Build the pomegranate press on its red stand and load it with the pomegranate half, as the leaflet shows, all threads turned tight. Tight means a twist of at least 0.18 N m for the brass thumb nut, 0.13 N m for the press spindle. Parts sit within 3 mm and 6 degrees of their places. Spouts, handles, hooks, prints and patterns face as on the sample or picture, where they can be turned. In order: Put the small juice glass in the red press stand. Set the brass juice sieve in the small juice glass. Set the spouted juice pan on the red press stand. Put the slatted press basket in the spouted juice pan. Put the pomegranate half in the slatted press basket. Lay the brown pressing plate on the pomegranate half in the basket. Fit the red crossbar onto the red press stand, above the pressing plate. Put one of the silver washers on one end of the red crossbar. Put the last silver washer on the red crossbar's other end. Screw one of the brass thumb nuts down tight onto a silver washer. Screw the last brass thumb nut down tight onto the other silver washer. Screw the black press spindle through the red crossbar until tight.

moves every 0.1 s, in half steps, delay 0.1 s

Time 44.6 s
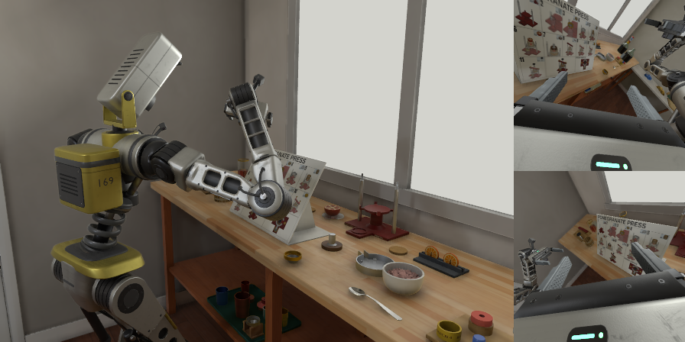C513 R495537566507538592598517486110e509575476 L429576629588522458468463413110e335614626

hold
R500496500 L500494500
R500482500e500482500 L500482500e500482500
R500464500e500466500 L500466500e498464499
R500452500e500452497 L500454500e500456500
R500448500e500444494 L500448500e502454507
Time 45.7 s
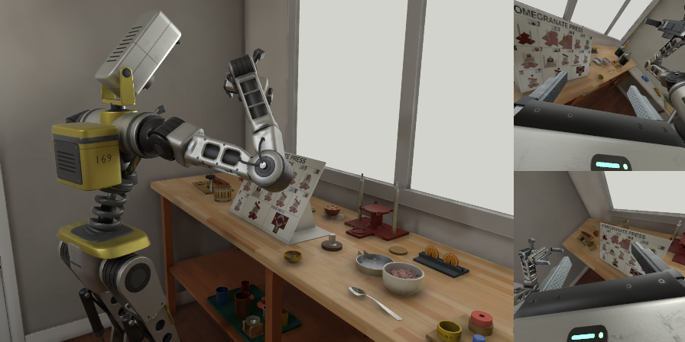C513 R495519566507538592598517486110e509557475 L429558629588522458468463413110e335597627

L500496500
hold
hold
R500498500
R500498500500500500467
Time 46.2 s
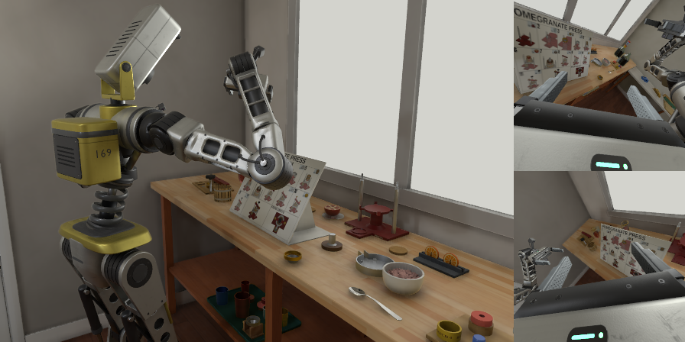C513 R495518566507538592598517486110e509556476 L429557629588522458468463413110e335594626

R511502499497504500500
R527508497496512502500
R545516494493522502500
R562522492490530502500
R572526490489534501500
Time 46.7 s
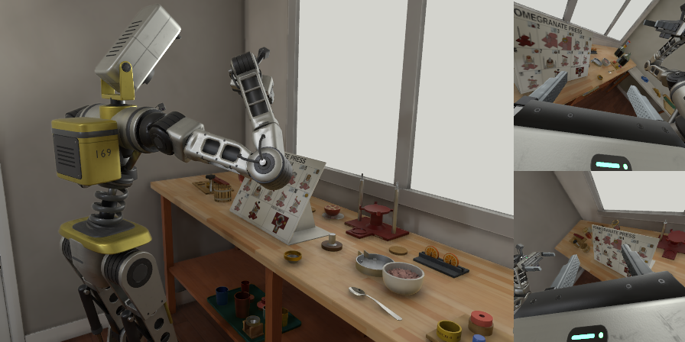C513 R502520565517541589595517474077e508556475 L429557629588522458468463413110e335594626

R574526490487534502500
R576526489487534502500
R574526487486536501500
R574526487486536501500
R573524486487536502500
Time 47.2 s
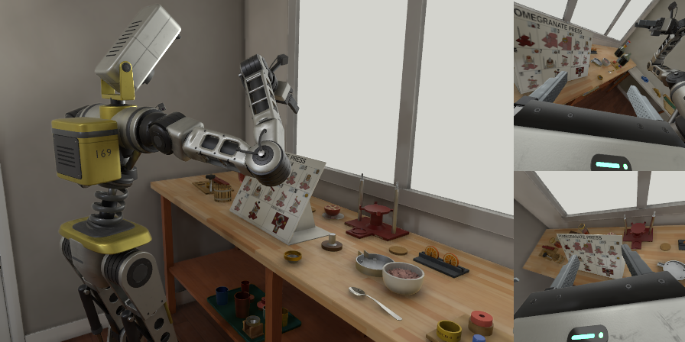C513 R523528562544552573581514442077e507552472 L429557629588522458468463413110e335594626

R573524486489534501500
R573526486489534501500
R571526487487536502500
R570524486487536502500
R564520487489532501500
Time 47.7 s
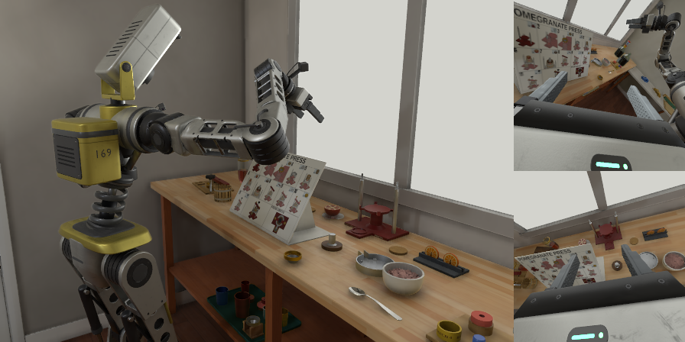C513 R543535558563561548556507418077e506538468 L429557629588522458468463413110e335594626

R559520487489528501500
R546516489492522501500
R529510494494516500500
R515504497
R506500500500502500500
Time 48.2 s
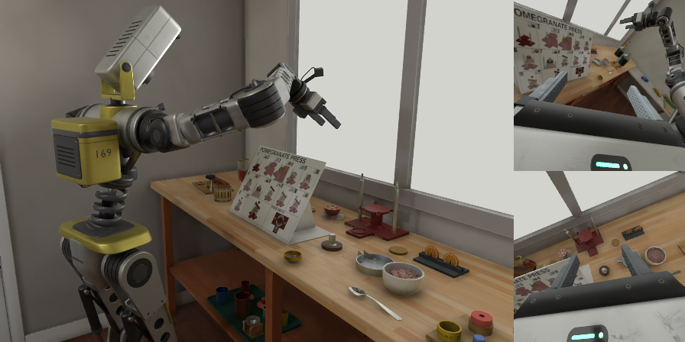C513 R556539555571564528537500407077e503519470 L429557629588522458468463413110e335594626

hold
hold
hold
B500500505
B501500515
B502500529
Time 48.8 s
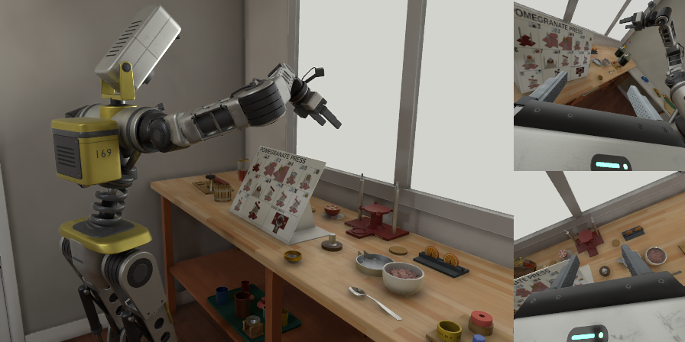C513 R556539557571564529538500408077e503518471 L428557630589522459469463412110e334594626

R499500504 B503500542
L499500501 B504500553
B504500561
B504500568
R498500501 B505501572
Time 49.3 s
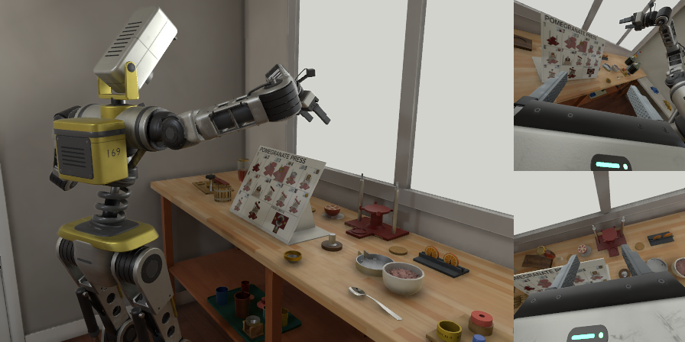C513 R550539589564564542555500416077e514518492 L410557636595522477486463408110e321594616

B505501573
L498502501 B505500571
B504500567
B504500560
B503500551
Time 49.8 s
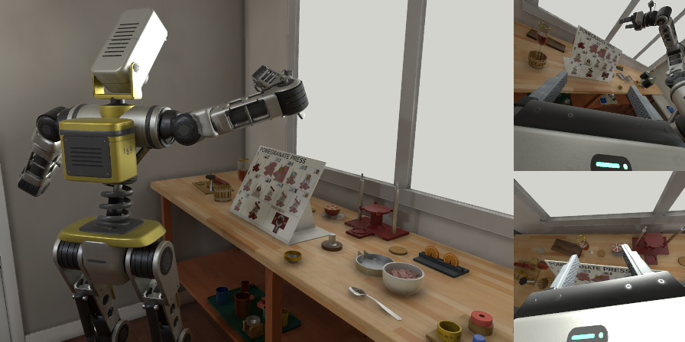C513 R531539632550564558575500434077e523517529 L384557639598522503511463408110e303594595

R502500499 B503500540
L502498499 B502500527
R501500497 B501500513
R503500497 L504500501 B503500507
B510500512
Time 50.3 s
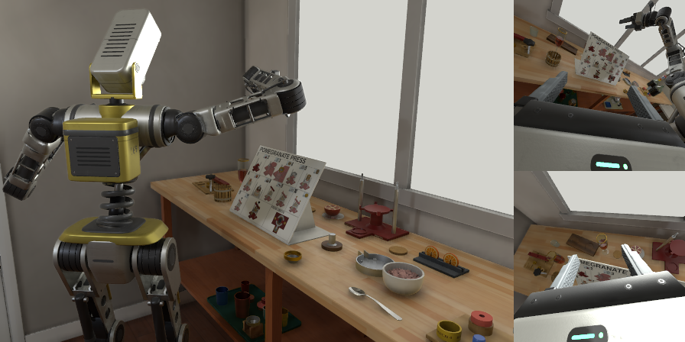C513 R520539647544564563582500443077e523518547 L373557638597522514521463410110e297594584

B520501525
R498502507 L497502503 B531501538
B540502549
R497502505 B546502559
B552503566
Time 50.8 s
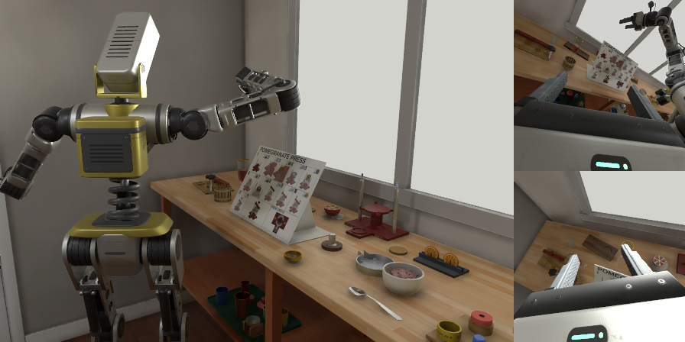C513 R506539678535564568589500455077e522518574 L361557650594522527533463413110e293594585

B556504571
R498500502 B558504573
B558504574
L498500498 B557504572
L498500500 B554504568
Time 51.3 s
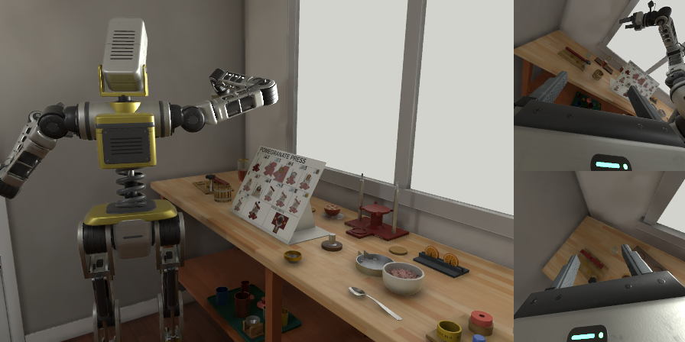C513 R462539735515564575598500481077e507518638 L331557667583522551556463426110e284594587

B549503562
B542502554
B534502545
R503498497 B526501533
B516500520
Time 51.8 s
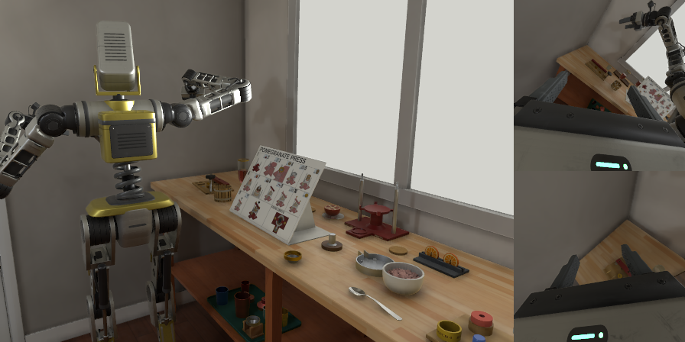C513 R419540768499564576600500502077e482517686 L305557675570522567570463439110e276594586

L504498500 B506500508
R506498496
hold
hold
L499502502
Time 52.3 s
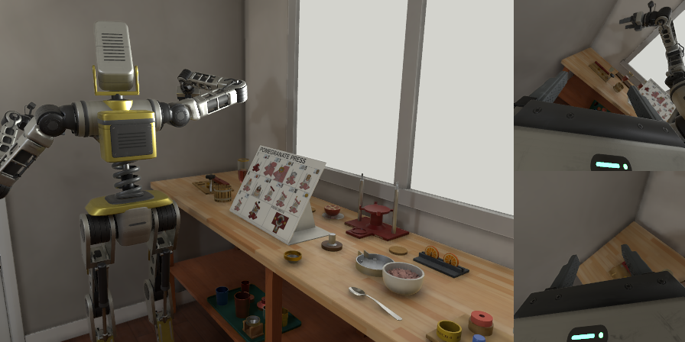C513 R415539771497564577600500504077e478518693 L303557675569522569571463440110e275594586

hold
hold
E498500
E484498
E457494
E423488
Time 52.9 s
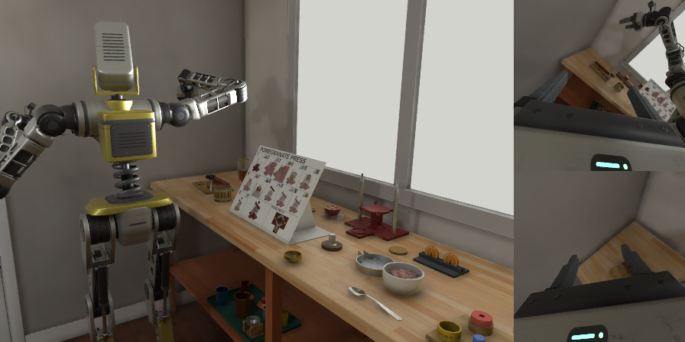C513 R415539771497564577600500504077e478518693 L303557676569522569571463441110e275594586

E392484
E370481
E361479
E366480
E383482
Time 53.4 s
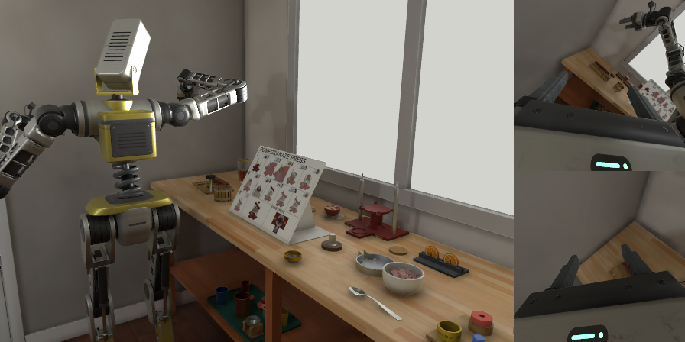C513 R415539771497564577600500504077e478518693 L303557676569522569571463441110e275594586

E412487
E447492
hold
hold
hold
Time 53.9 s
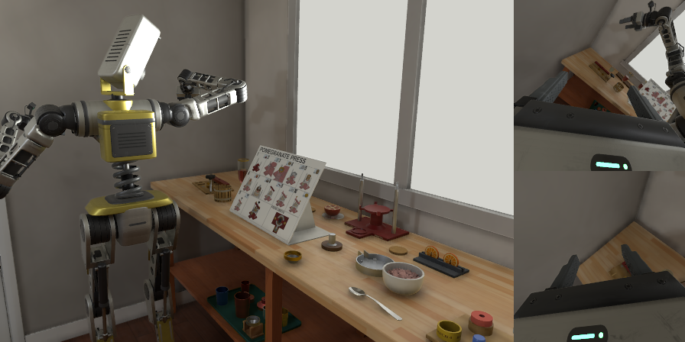C513 R415539771497564577600500504077e478518693 L303557676569522569571463441110e275594586

hold
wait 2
R521500507496508501500
R544498513493520503500
R568498520487530506500
R585498526482538507500
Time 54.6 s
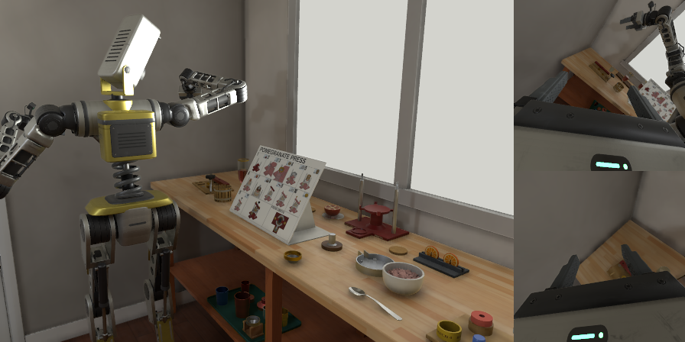C513 R419539773501566575600501497077e478518693 L303557676569522569571463441110e275594586

R594498527481542508500
R594498525482544509500
R591498517483546508500
R586500508485546507500
R583506498485548507500
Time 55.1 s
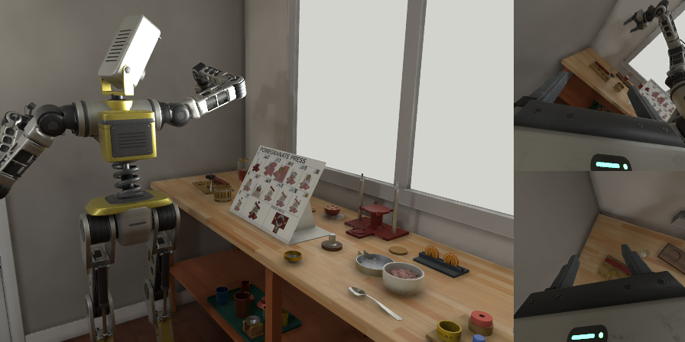C513 R444539779522579557591506458077e476513693 L303557676569522569571463441110e275594586

R579516490488548507500
R577538484493548501500
R572562478498548494500e515536503
R563580473501542489500
R553590470503536488500
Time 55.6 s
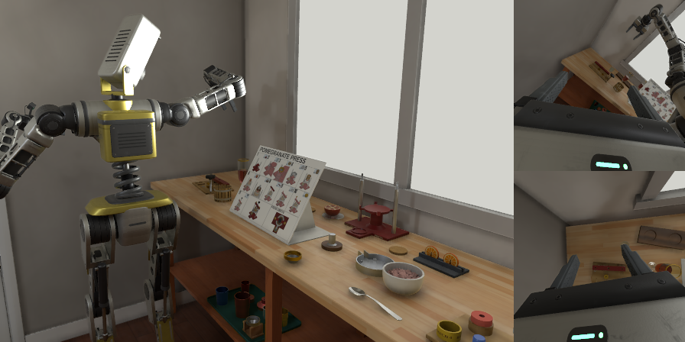C513 R466547776541584536562503422077e476515694 L303557675569522569571463441110e275594586

R547594472503534485500
R544594472505534483500e507526499
R546594471505534483500e503508497
R547590470504534486500
R538598474504528489500
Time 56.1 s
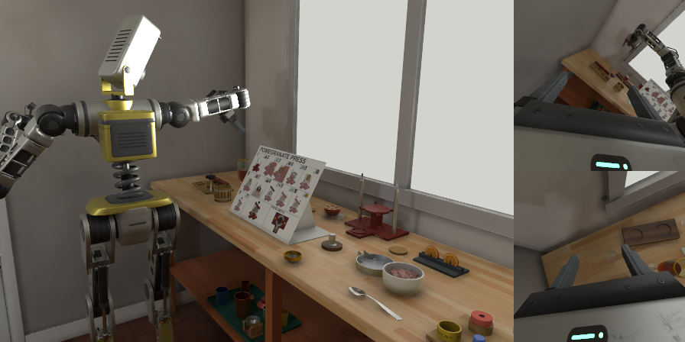C513 R480572768562575521533500405077e480527693 L303557676569522569571463441110e275594586

R528602480502522490500
R516606487501512494500
R506606495
R500606500
R498606501
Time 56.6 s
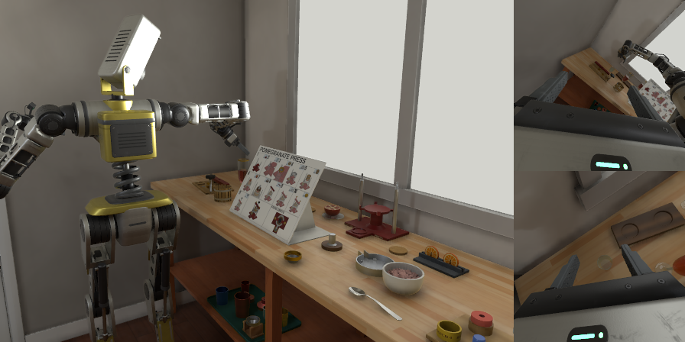C513 R486600764570571512516500401077e480543695 L303557676569522569571463441110e275594586

R498600501
R500588500
R500566500
R498542501
R498520501
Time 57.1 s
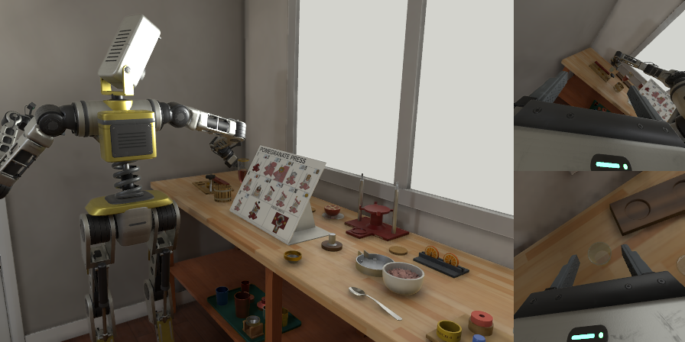C513 R486626764570571512516500401077e475563695 L303557676569522569571463441110e275594586

hold
hold
hold
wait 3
R508516501
R517532505
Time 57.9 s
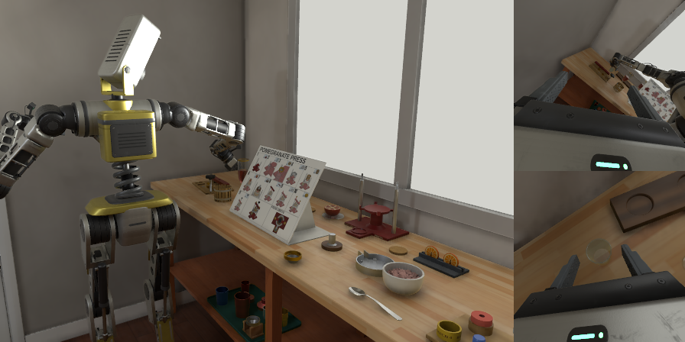C513 R486628764570571512517500401077e475564695 L303557676569522569571463441110e275594586

R521538507
R519536505
R517532502500502500500
R514526502
R510514502
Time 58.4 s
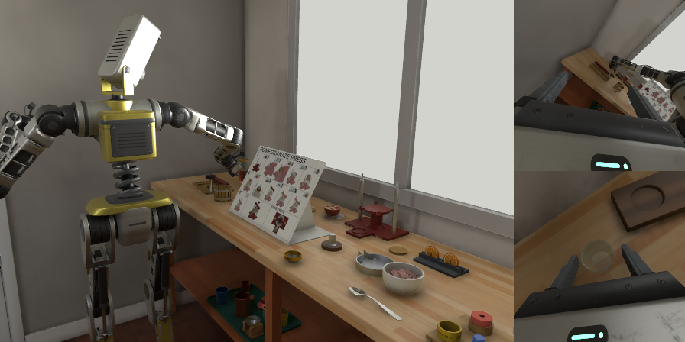C513 R491638765570571511516500401077e472570695 L303557675569522569571463441110e275594586

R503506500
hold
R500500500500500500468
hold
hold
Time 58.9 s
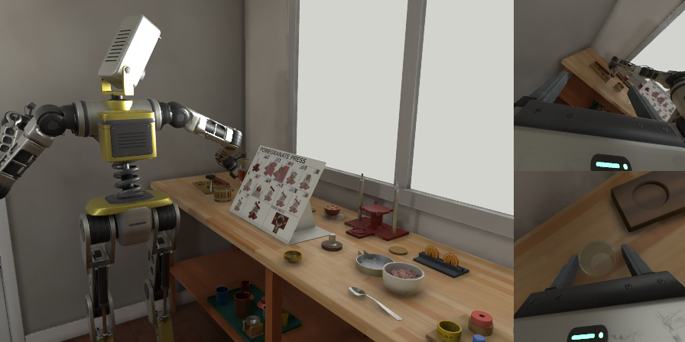C513 R492640765570571511516500401071e471571695 L303557676569522569571463441110e275594586

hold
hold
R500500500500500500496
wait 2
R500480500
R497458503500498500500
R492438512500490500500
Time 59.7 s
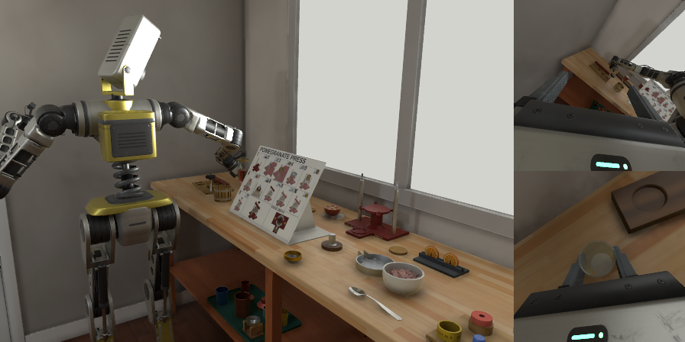C513 R492637765570571511516500401048e472570695 L303557676569522569571463441110e275594586

R485426523500484500500
R478416533500476500500
R471412541498470501504
R468410543500468500500
R467408545500468500500
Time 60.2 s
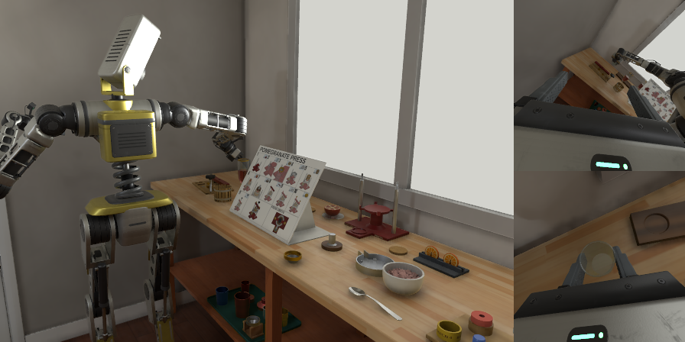C513 R487615773566571525536500407049e477557696 L303557676569522569571463441110e275594586

R468410543500468500500
R469410545501468502500
R467410545500468500500
R467408545500468500500
R468408543500468500500
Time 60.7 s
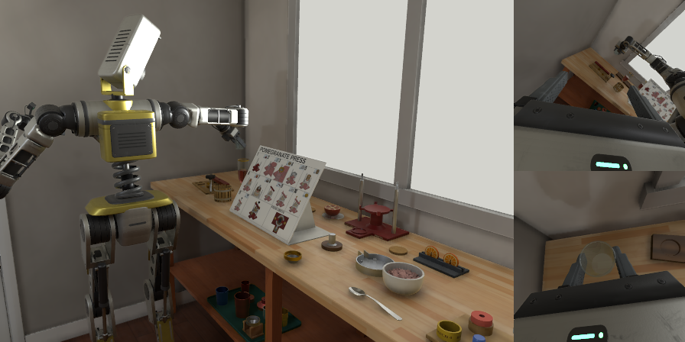C513 R477590786555571544563500422049e479546696 L303557676569522569571463441110e275594586

R467410542500468500500
R469420538502470499500
R474428534502474499500
R480446526500480500500
R485466517500488500500
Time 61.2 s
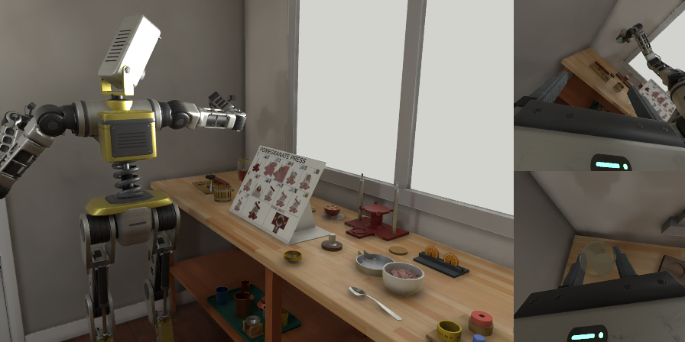C513 R469567796541571557582500442049e475550700 L303557676569522569571463441110e275594586

R493484508502494499500
hold
hold
R500500500
B499500499
B494500495
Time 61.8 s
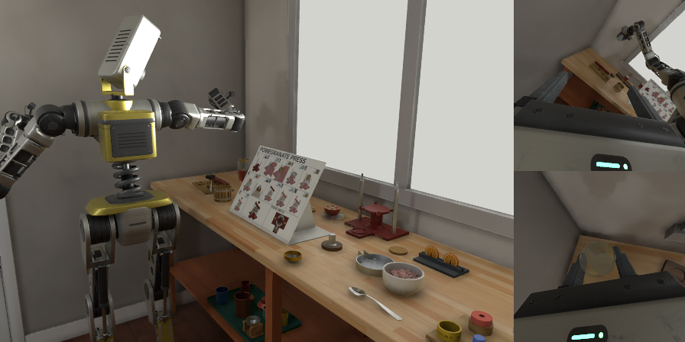C513 R468564797538571559584500446049e473551702 L303557676569522569571463441110e275594586

B486500487
B476501476
R505498496 L503498497 B466501467
B457501459
R503498497 B450502451
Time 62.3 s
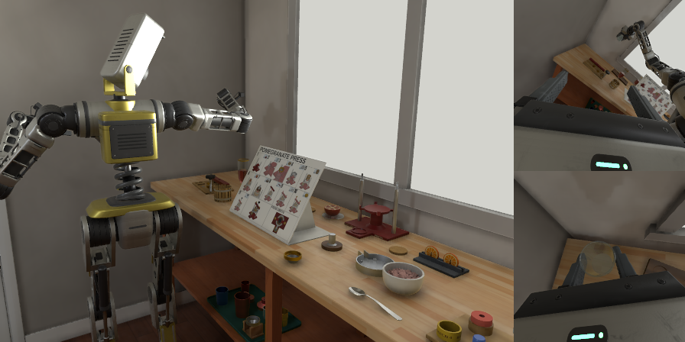C513 R485564783543571556580500440049e484551687 L312557672573522564567463436110e278594584

R503498497 B444503445
L501500499 B439504441
B435504437
B434504435
R501498498 B434504435
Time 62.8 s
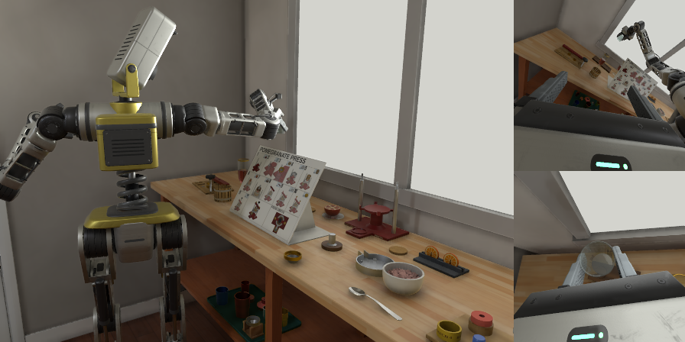C513 R534564727553571546566500424049e512550634 L341557656585522547552463423110e289594578

B435504436
B437503439
B442503443
B448503449
R497500503 B455502456
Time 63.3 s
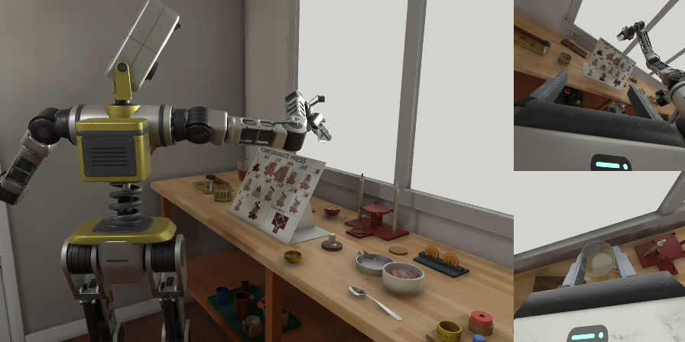C513 R572564654563571533546500411049e528550570 L368557632594522525532463413110e298594569

B463501463
L499500502 B471501472
R499502504 B481501481
R497500505 L497500503 B491500491
L497502503 B503500493
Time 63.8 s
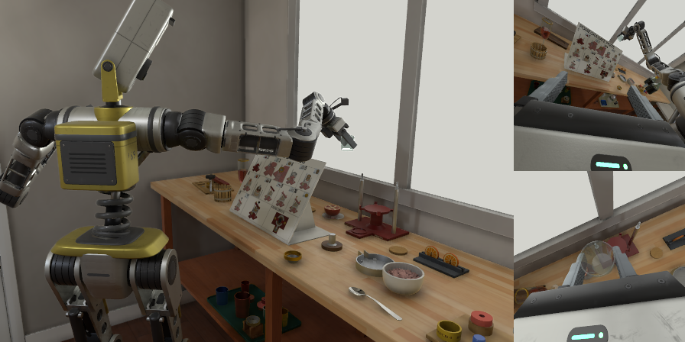C513 R585564612567571524534500406049e530550534 L379557616597522513521463409110e302594563

B515499482
B526499466
R502502500 L503500503 B535498451
R502502498 B543498440
B547497434
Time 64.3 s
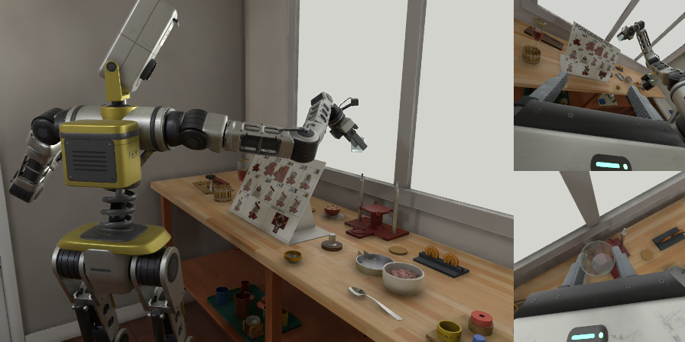C513 R594564604569571517524500403049e533550531 L390557628598522504512463408110e308594582

B548497433
R502500498 L502500500 B546497437
B540498444
B532499455
R498498498 B521499470
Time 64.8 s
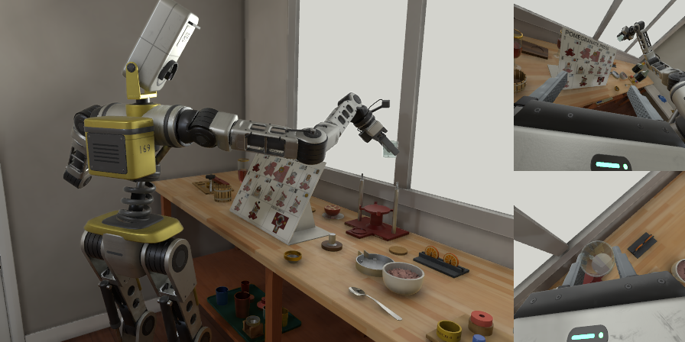C513 R615564579571571500500500400049e537550523 L423557652595522480489463408110e332594627

R496498501 B509499487
R496498503 L495498497
hold
hold
L500502502
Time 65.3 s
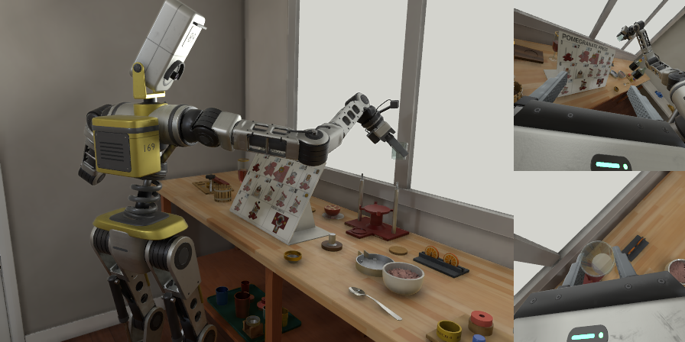C513 R618564573571571496495500400049e538551522 L430557656594522474484463408110e338594636

hold
hold
R493518507500494500500
R486538516500486500500
R480560525500478500500
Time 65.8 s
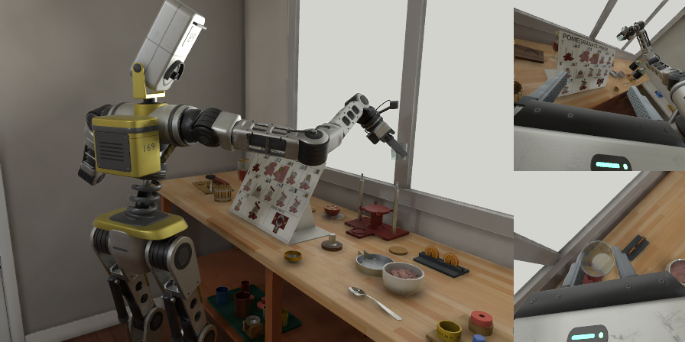C513 R617566574571571497496500400049e538550520 L430557656594522475484463408110e338594636

R475578534500472500500
R470588539500470500500
R468590540500468502500
R467590538500468502500
R467590536502468500500
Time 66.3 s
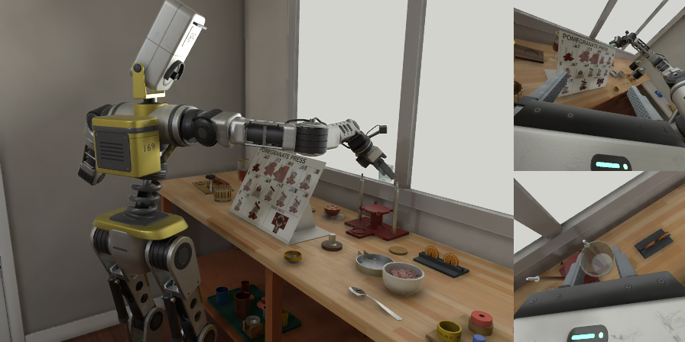C513 R610587583569571515522499402049e535543513 L430557656594522475484463408110e338594636

R467590536502468500500
R465590534500468500500
R465590534500468500500
R465588532500470500500
R468582527500472500500
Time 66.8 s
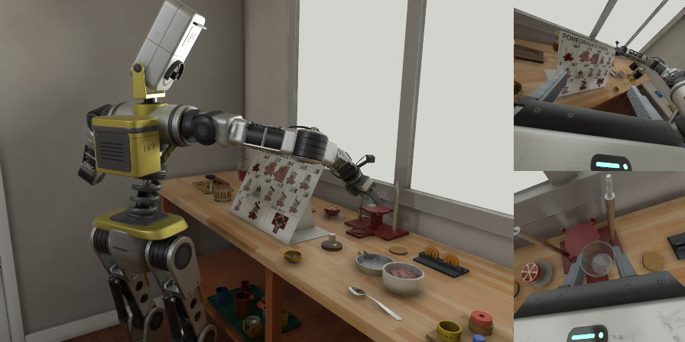C513 R601612593561571536550500414049e535550513 L430557656594522475484463408110e338594636

R472572525500474500500
R479552520500482500500
R486534512500488500500
R493516505
hold
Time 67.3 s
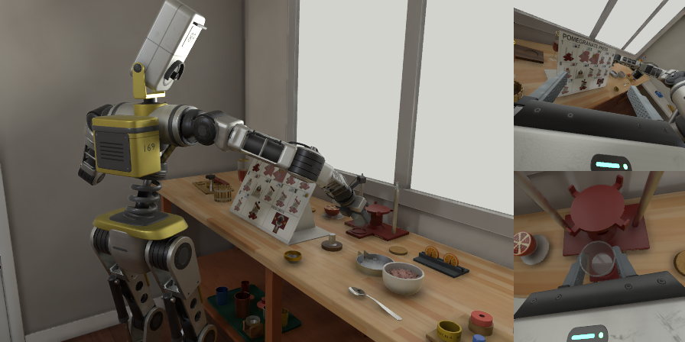C513 R594630599553571547567500426049e533562515 L430557656594522475484463408110e338594636

hold
hold
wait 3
R504512499
R506524499
R504526501
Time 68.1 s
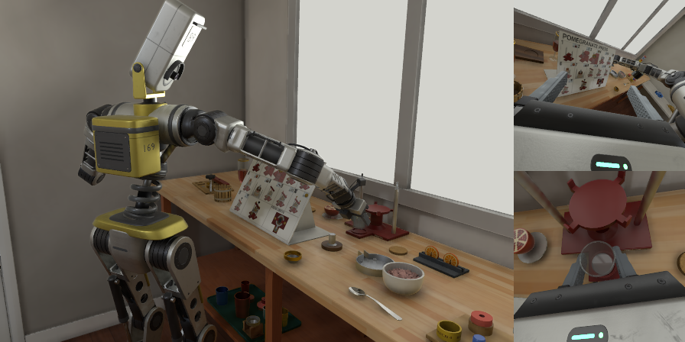C513 R594632599552571548567500426049e533563515 L430557656594522475484463408110e338594636

R502520502
R500512500
hold
hold
R500500500500500500518
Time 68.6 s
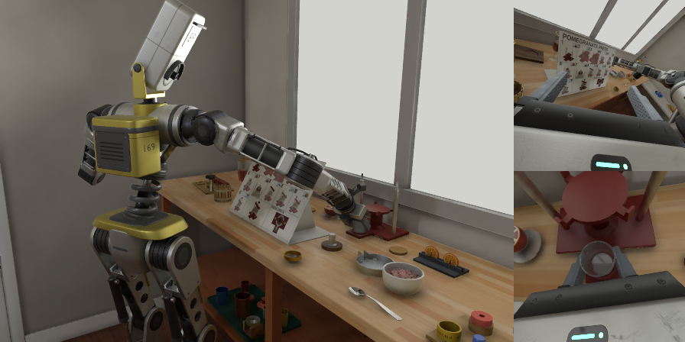C513 R595636599552571548567500426049e532567517 L430557656594522475484463408110e338594636

hold
hold
hold
R495490497
R490470489
R485452482
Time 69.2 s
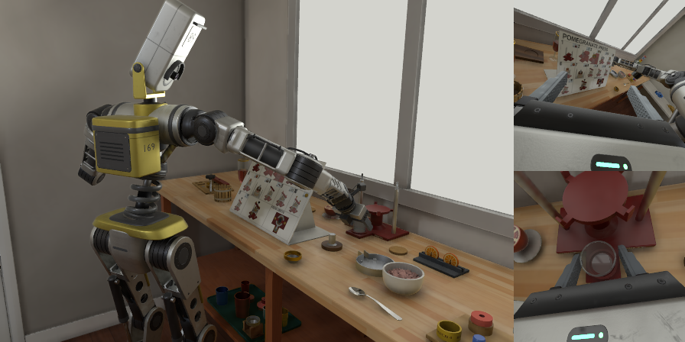C513 R595635598552571548567500426067e532566516 L430557656594522475484463408110e338594636

R481442481500502500500
R490432487498506500500
R510422498494514499500
R532412509492522499500
R543406517492526499500
